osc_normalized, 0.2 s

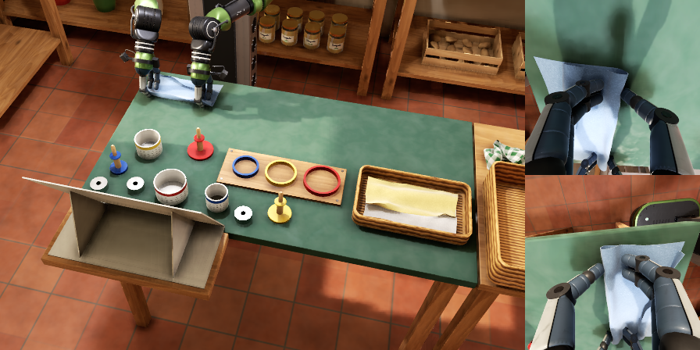R 409 -98 18, 0 0 -100, -100 -1 0, 23, tips 0 -20 146, 12 21 147, -12 21 147. L 414 88 18, 0 0 -100, 100 1 0, 23, tips 0 20 146, 12 -20 147, -12 -20 147. Base. Camera 1644 569 1187, -63 -14 -76, -24 97 1

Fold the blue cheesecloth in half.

[-0.016, 0.003, -0.001, 0.000, 0.000, 0.000, 0.79, 0.000, 0.028, 0.000, 0.000, -0.010, -0.001, 0.000, -0.017, 0.002, -0.017, 0.003, -0.001, 0.000, 0.000, 0.000, 0.80, 0.000, -0.023, 0.000, 0.000, 0.014, 0.001, 0.000, 0.022, -0.001, 0.000, 0.000, 0.000]
